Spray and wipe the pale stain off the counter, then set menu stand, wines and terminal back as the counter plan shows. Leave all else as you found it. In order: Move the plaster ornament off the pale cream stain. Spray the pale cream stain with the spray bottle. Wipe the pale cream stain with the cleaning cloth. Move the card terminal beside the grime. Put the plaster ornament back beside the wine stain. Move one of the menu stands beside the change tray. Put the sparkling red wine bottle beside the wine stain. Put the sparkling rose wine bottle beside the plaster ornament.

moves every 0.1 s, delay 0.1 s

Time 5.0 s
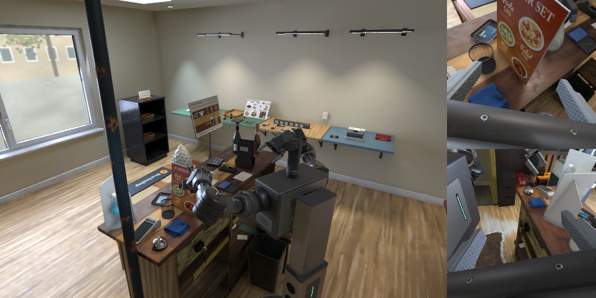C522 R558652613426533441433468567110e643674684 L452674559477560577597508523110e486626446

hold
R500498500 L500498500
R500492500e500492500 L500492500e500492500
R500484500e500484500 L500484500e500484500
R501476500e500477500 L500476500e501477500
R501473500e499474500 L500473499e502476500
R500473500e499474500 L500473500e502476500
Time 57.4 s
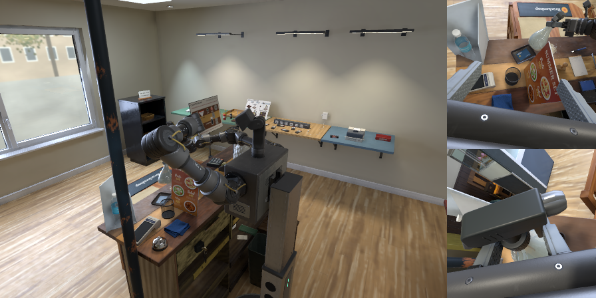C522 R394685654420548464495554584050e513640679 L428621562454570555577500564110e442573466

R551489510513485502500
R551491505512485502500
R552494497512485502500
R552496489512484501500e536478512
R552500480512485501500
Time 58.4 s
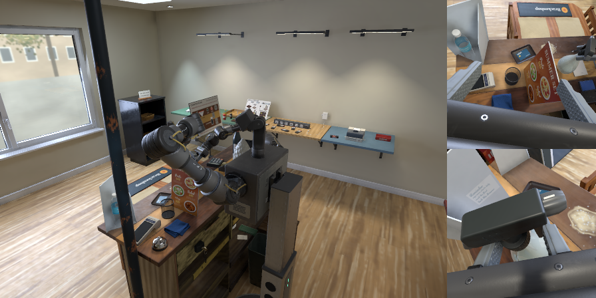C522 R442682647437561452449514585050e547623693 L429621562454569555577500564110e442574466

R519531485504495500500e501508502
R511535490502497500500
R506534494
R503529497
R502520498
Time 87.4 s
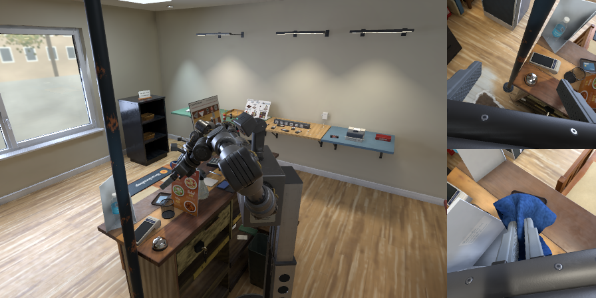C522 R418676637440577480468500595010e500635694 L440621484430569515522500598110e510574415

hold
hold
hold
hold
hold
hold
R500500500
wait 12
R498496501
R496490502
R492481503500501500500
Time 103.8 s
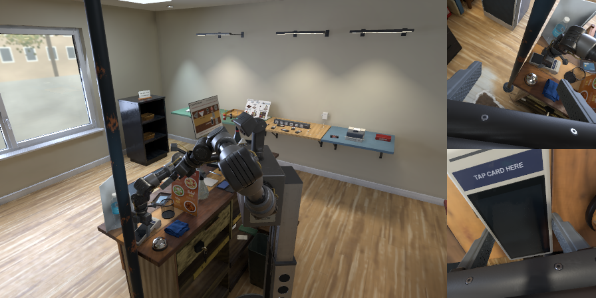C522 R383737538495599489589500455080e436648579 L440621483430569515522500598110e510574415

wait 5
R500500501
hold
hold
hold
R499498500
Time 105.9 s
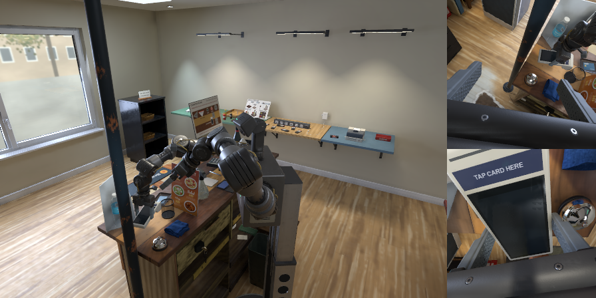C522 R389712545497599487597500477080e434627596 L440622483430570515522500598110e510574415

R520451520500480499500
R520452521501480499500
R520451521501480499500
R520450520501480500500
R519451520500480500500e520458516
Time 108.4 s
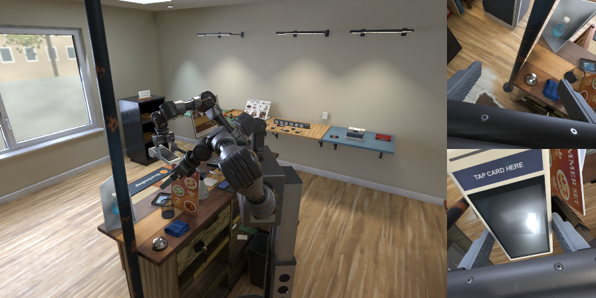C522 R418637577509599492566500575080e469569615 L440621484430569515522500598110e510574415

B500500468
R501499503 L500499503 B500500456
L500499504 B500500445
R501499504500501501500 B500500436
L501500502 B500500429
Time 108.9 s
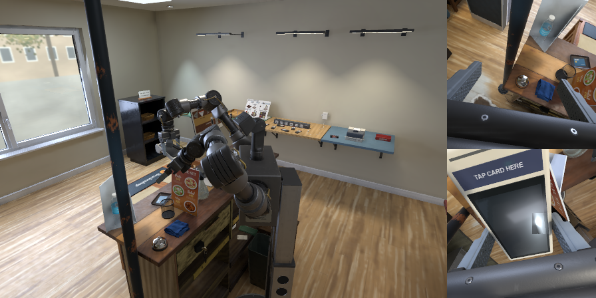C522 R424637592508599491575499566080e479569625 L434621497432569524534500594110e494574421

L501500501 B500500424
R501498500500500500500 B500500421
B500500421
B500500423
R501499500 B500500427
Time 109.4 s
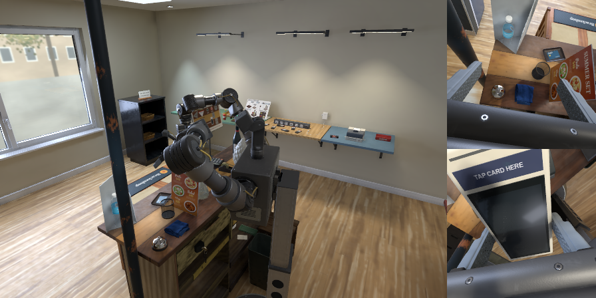C522 R442637625505599489590500543080e505569641 L427621531441570541558500582110e464574441

B500500435
B500500442
B500500452
R500498497 B500500465
R499498497 L500500497 B500500477
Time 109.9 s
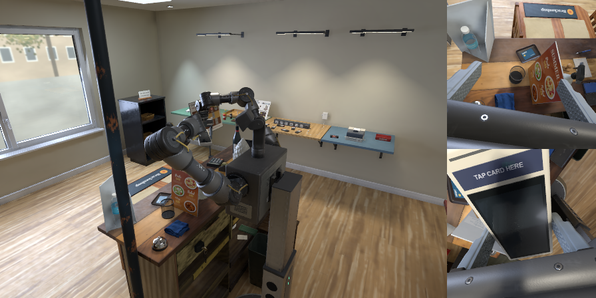C522 R465637648503599488598500521080e529569649 L428621559452570554575500566110e444573463

hold
R498498498501499500500 L499500496
hold
hold
L501499500
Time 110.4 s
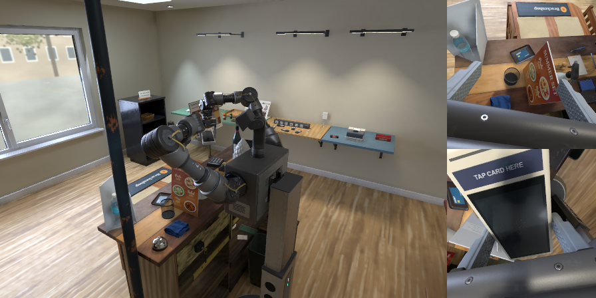C522 R469637650502599488598500518080e533569649 L429621563454570556577500563110e441574467

hold
hold
R501499500
hold
hold
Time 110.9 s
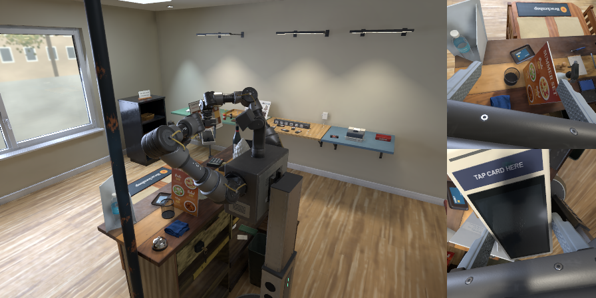C522 R469637651502599488598500518080e533569649 L429621564454570556577500563110e441574467

R501503499501499500500
R502509500501497500500
R505519501500494500500
R507529502500491500500
R508540502500488500500
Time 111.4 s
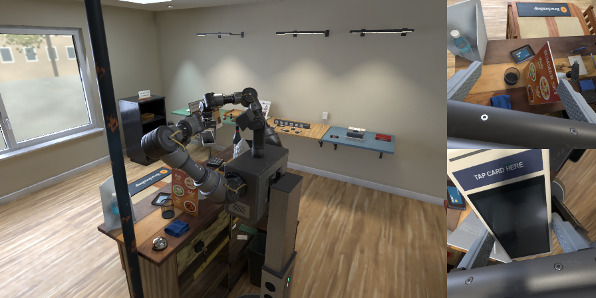C522 R469641650503599488598500522080e534571652 L429621563454569556577500563110e441574467

R509548503501485500500
R510554502500483500500
R511556502500483500500e497530530
R511557502500483501500e495532528
R512557502501483501500e493530523
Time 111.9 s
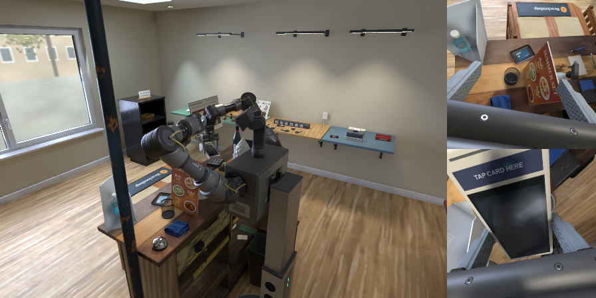C522 R474665651506599489589499545080e533582665 L429621563454570556577500563110e441574467

R512556502501483500500e491532521
R512557502501483500500e489537521
R511557502500483500500e489537518
R510557502500483500500e489539516
R510556502501484500500e489542515
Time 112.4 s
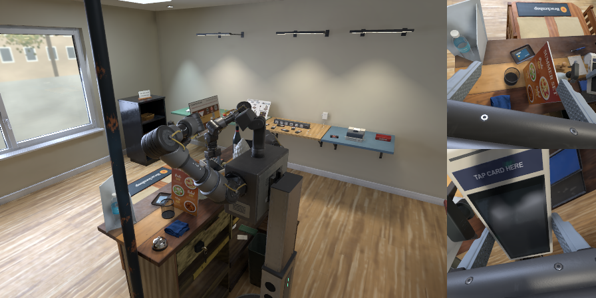C522 R479694653509599491572499569080e528599676 L429621563454570556577500563110e441574467

R509555502501486501500e490541513
R507551502500488501500e491541511
R506547501500491501500e493541510
R504540500e494535507
R502531500501498501500e495523503
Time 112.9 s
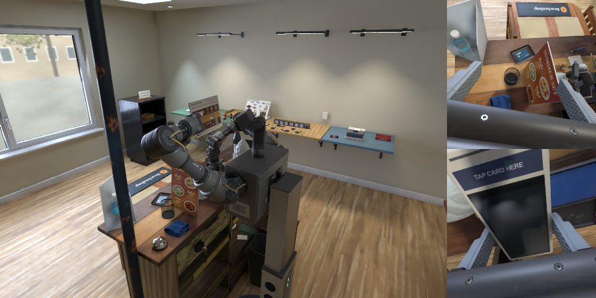C522 R483721654511599493554500584080e523620682 L429621563454569556577500563110e441574467

R501521500
R500512500
R500504499
R500500500
hold
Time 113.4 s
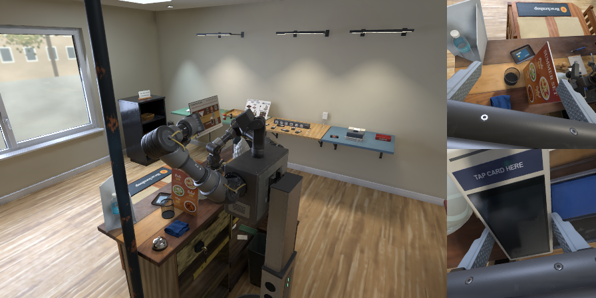C522 R484731654511599494553499585080e521628682 L429621563454570556577500563110e441574467

hold
R499500499
R498502497
R497506496
R497508496
R497510496
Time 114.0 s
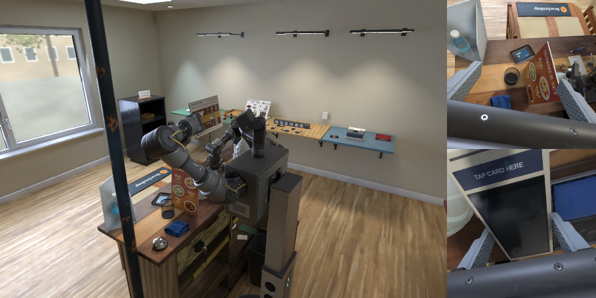C522 R483733653511599494553499585080e520629682 L429621563454570556577500563110e441574467

R498509497500500501500
R499506498
R500503499
hold
hold
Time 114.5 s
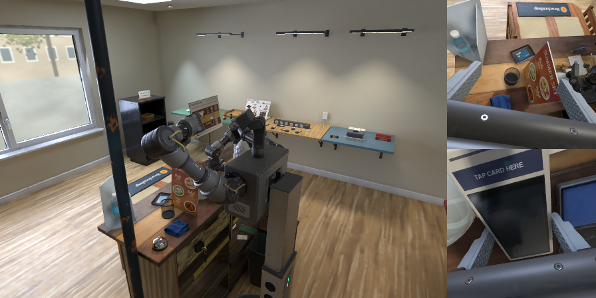C522 R482737652510599494553500585080e518632681 L429621563454570556577500563110e441574467

hold
R500499500
hold
R500500500
hold
R500501500
R500502500
hold
hold
R500499500
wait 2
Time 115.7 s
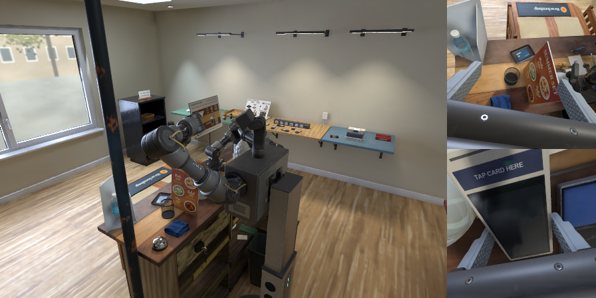C522 R482737652510599494553500585080e518632681 L429621563454569556577500563110e441574467

hold
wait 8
R500500500500500500514
hold
hold
hold
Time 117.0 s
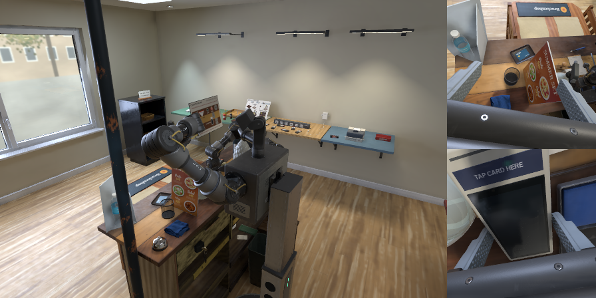C522 R482737652510599494553500585092e518632681 L429621563454569556577500563110e441574467

hold
hold
R500497500
R500492500
R499480500
R499470501
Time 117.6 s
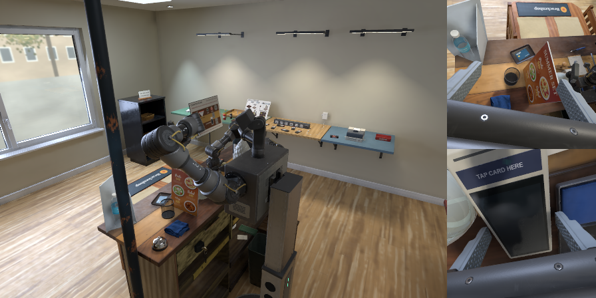C522 R482735652510599494553500585094e518631681 L429621563454569556577500563110e441574467

R498461501
R499459502500499500500
R499464502500498502500
R501473503501497506500
R503485503503496510500
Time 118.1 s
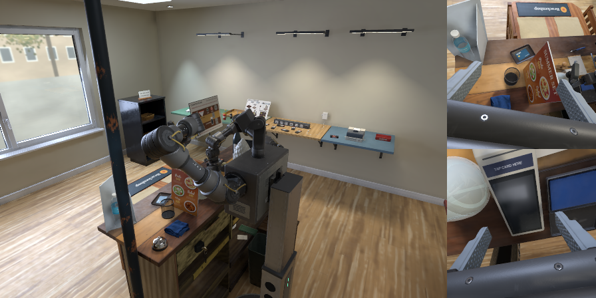C522 R481718653508600494551501586094e523620682 L429621563454569556577500563110e441574467

R505493504504495514500e526494512
R506499504504494517500e530499514
R507501505505494519500
R507501504505494519500
R507501504505494519500
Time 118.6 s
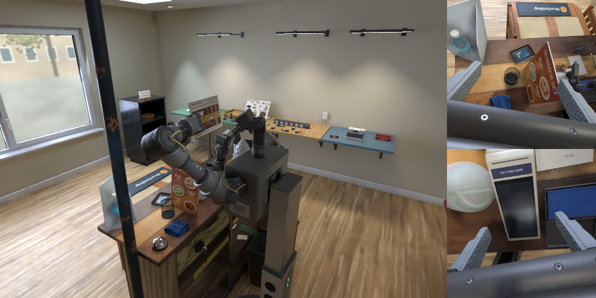C522 R484715655482598501542507590094e536617688 L429621563454569556577500563110e441574467

R507501504505493519500
R507501504505493519500
R507500504505493519500
R507500504505493519500
R507500503505493519500
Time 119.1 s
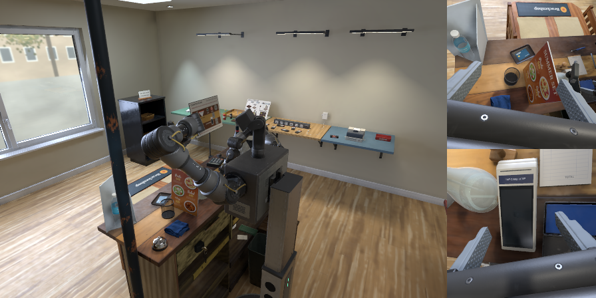C522 R487716657452588505529510595094e555626696 L429621563454569556577500563110e441574466

R507500503505493519500
R508499503505493519500
R508499503505493520500
R508498503505494520500
R509498503505494520500
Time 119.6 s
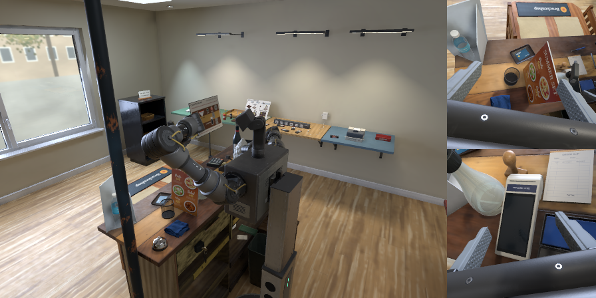C522 R490716658427568504514509599094e584646698 L429621563454570556577500563110e441574466

R508497503505493520500
R509497503505493520500
R511498504505495520500
R517500505505497519516
R527504506504501517500
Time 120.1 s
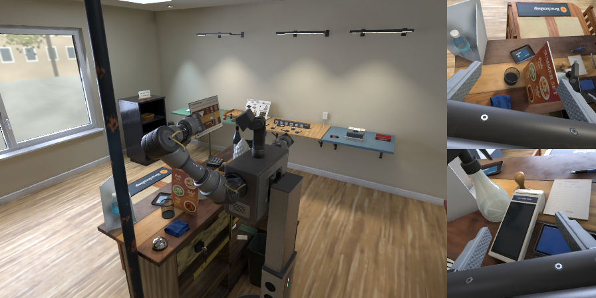C522 R496715660409542501503503600094e605657691 L429621563454570556577500563110e441574467

R537507508503505515500
R546511509503510513500
R552513511503513511500
R555514512502514510500
R554513515502515510500e512522488
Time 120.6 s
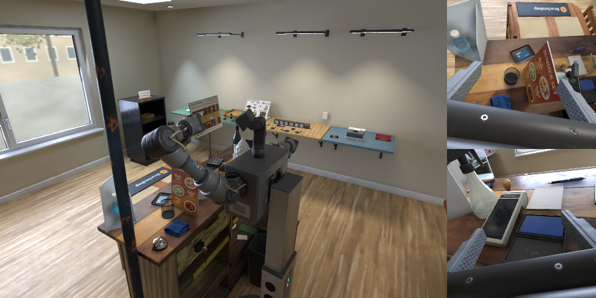C522 R516719665404522516516499599110e614662687 L429621563454569556577500563110e441574467

R549512522502515509500e511522487
R544510530502516508500e513519486
R534506536501516507500e515512487
R527504540501516505500e519508485
R523502542501515504500e519505485
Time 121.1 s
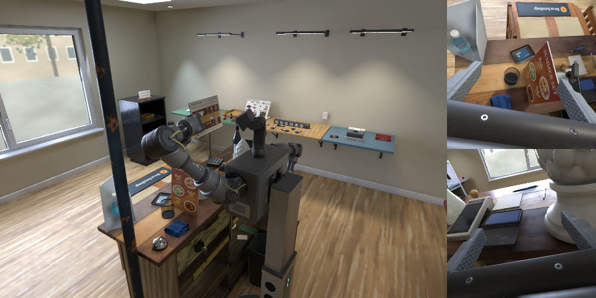C522 R538724679409509541541500591110e620669681 L429621563454569556577500563110e441574467

R521501542502514503500e517502487
R518501537501513503500e512503490
R513501528501510502500e508504492
R508501517500506502500e505505494
hold
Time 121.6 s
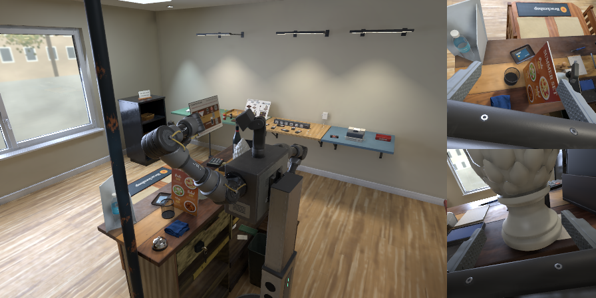C522 R546724697419505558558500581110e627670676 L429621563454569556577500563110e441574467

hold
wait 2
R500500500
hold
R499500501
R495500503
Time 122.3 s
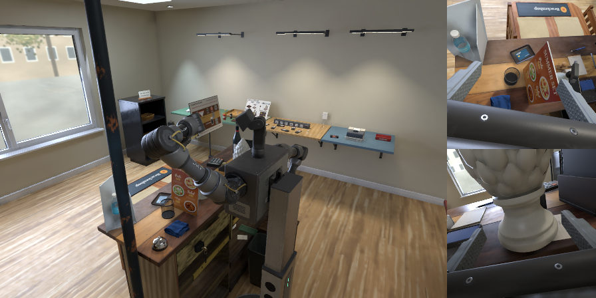C522 R547724697419504559559500581110e628671675 L429621563454569556577500563110e441574467

R490499508
R484499513501501500500e499504499
R479499517e500506497
R475500519e498508498
R474500520
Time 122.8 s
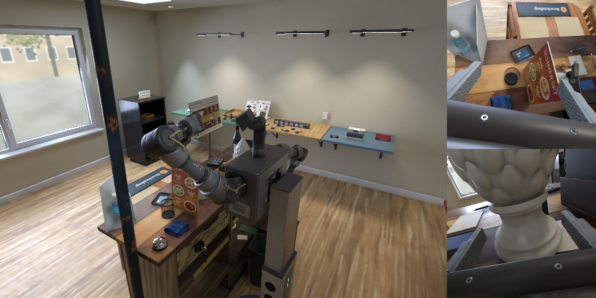C522 R540724703420503560560500580110e628672675 L429621563454569556577500563110e441574467

R475500519
R478500517
R481500515
R485501511
R490501507
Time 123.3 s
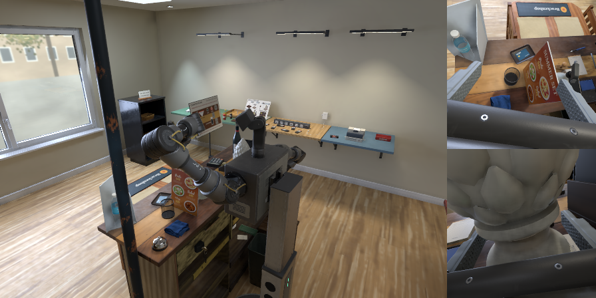C522 R528724712420503560560500580110e624676675 L429621563454569556577500563110e441574467

R495500504
R498500502
hold
hold
R500499500500500500460
R500499500500500500460
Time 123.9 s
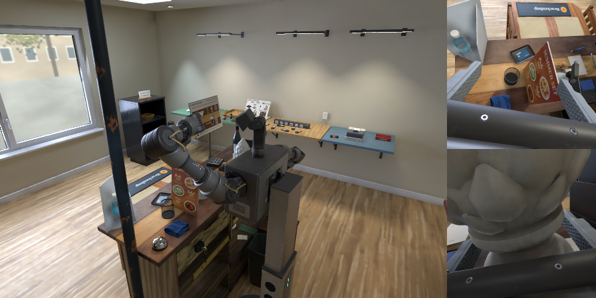C522 R526724713420504560560500580110e623677676 L429621563454569556577500563110e441574467

R500500500500500500460
R500500500500500500460
R501500500500500500460
R501500500500500500490
R501500500500500500490
R501500500500500500490
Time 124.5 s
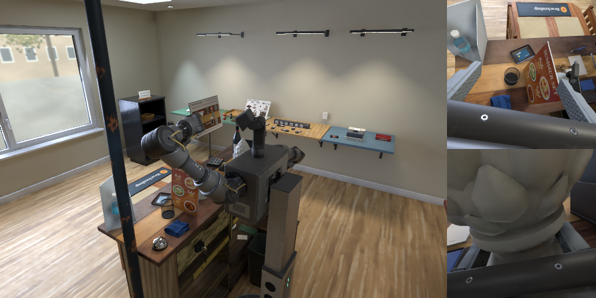C522 R526724713420504560560500580079e623677676 L429621563454569556577500563110e441574467

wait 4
R501498500
R501495500
R501490500
R500483500
R499472499501498501500
R498461498502496502500
R497451495502494502500
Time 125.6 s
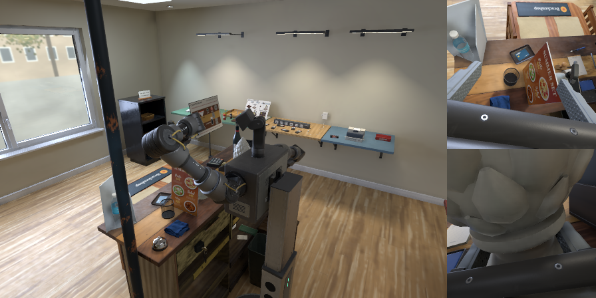C522 R527722714420506559559500581079e624673677 L429621565454570555577500563110e441574467

R494449494502493502500
R487451492502491502500
R481458491501489502500
R473463489501488502500
R466468486501487502500
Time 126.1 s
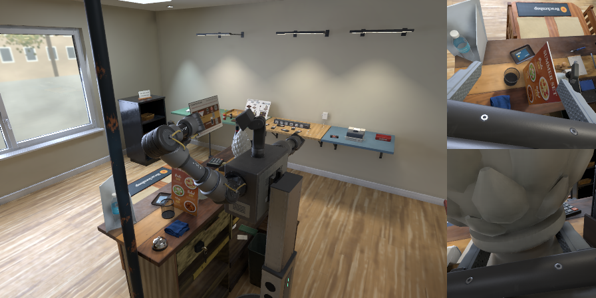C522 R522702711412504548548501588079e622652683 L429621564454570555577500563110e441574467

R457475482502487502500
R451481480502487502500
R446488478501487502500
R442491478500487503500
R441493478500487503500
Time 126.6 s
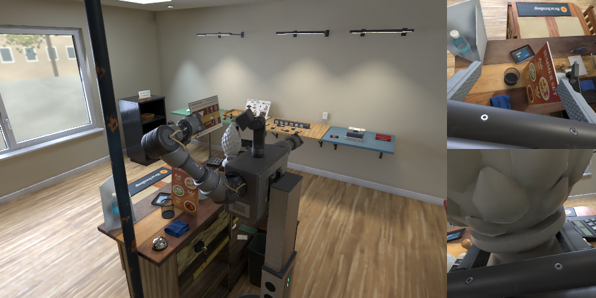C522 R501694704404504528528500596079e620657684 L429621564454570555577500563110e441574467

R442492478500488503500
R442492477500488503500
R441491477500487503500
R441491477500487503500
R442491477500487502500
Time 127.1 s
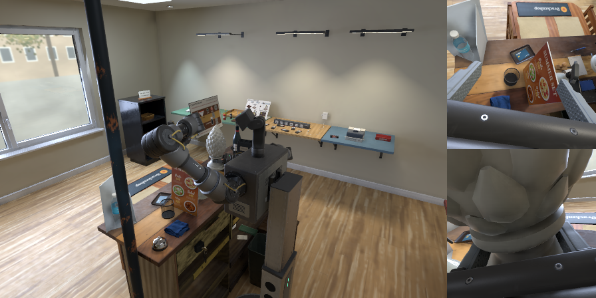C522 R472694695400503506506500600079e604681685 L429621564454570555577500563110e441574467

R442492477500487502500e442521504
R442492477500487503500e439516503
R441491476499488503500e437512500
R442491476499488503500e436507498
R447495477500487503500e438502496
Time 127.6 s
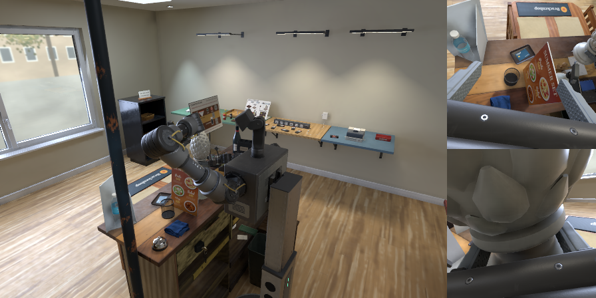C522 R443694685401502484484500599079e575691686 L428621564454570555577500563110e441574467

R452500479500486503500e440499494
R460506481500486502500e445497492
R467512483500486502500e449495491
R476519486500488502500e456495490
R483524489500489501500
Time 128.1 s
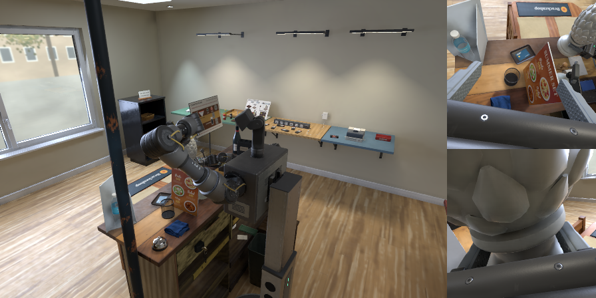C522 R421699677408500462462500592079e548690683 L428622564454570555577500563110e441574467

R491526492500492500500
R497526494500493500500
R501523495
R501516496500498500500
R501509497500499500500
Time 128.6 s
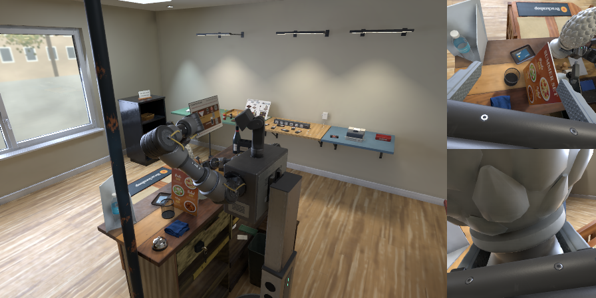C522 R416714674414499449449499586079e533690677 L428622564454570555577500563110e441574467

R501503497
R502498497
hold
R502494498
hold
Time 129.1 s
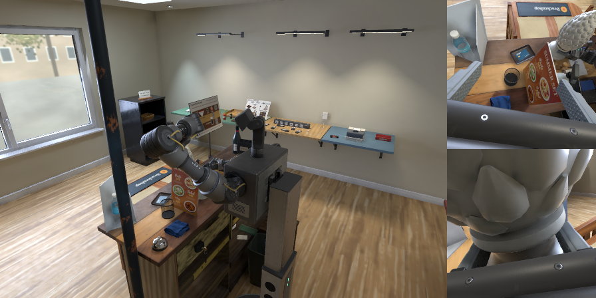C522 R416719674414499449449500586079e531690675 L428622564455570555577500563110e441574467

hold
R503494498
R505496497500500500500
R509498496501500499500
R511499495
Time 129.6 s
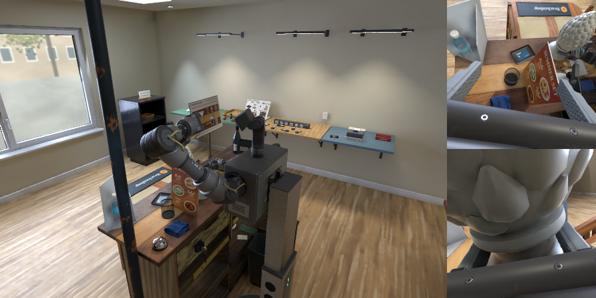C522 R417720674414500449449500586079e531691675 L428622564455570555577500563110e441574467

R512500495501500499500
R511501496500500499500
R507501496
R504499497
R502499498
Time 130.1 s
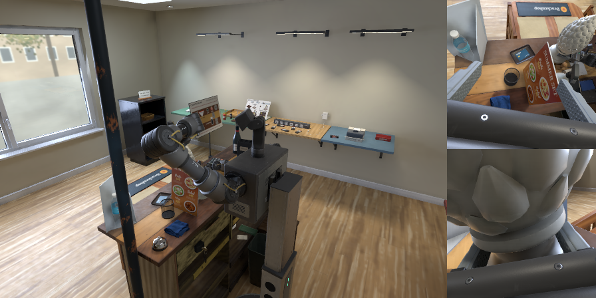C522 R421723672414503449449500586079e536692677 L428622564454570555577500563110e441574467

hold
R501496498
hold
hold
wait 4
R503492497
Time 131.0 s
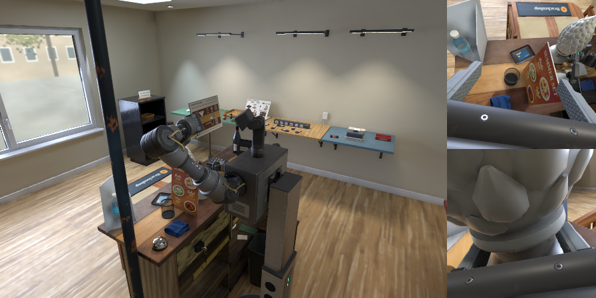C522 R421724672414503449449500586079e536692676 L428622564455570555577500563110e441574467

R503491496
R503491496
hold
hold
hold
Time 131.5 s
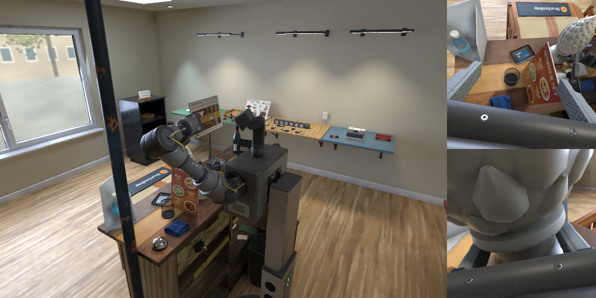C522 R421723672414503449449500586079e537693677 L428622564455570555577500563110e441574467

R502495498
hold
R502496498
hold
hold
hold
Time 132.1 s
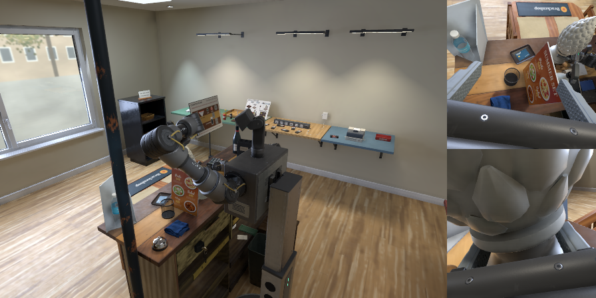C522 R421724672414503448448500586079e536693677 L428622564455570555577500563110e441574467

R502495498
hold
R502496498
hold
R502496498
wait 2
R502497498
R502498498
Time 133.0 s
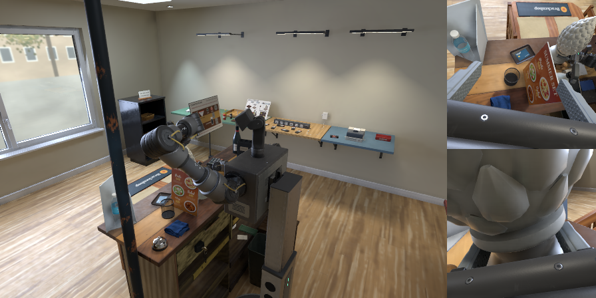C522 R421724672414503449449500586079e536693677 L428622564454570555577500563110e441574467

R502499498
hold
hold
R501495499
hold
hold
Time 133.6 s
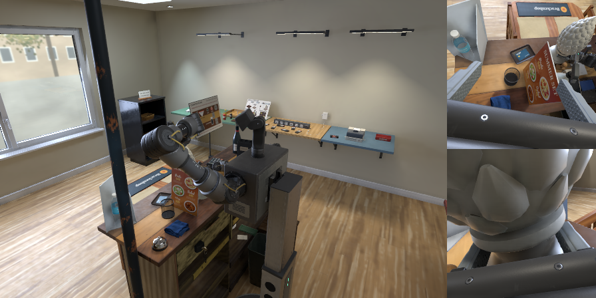C522 R421724672414503449449500586079e536693676 L428622564454570556577500563110e441574467

hold
hold
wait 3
R501495498500500501517
R501498498500500500500
R502501498
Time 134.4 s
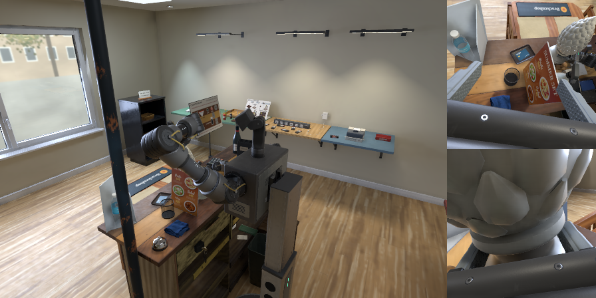C522 R421723672414502449449499586090e536693676 L428621564454570556577500563110e441574467

hold
hold
hold
hold
hold
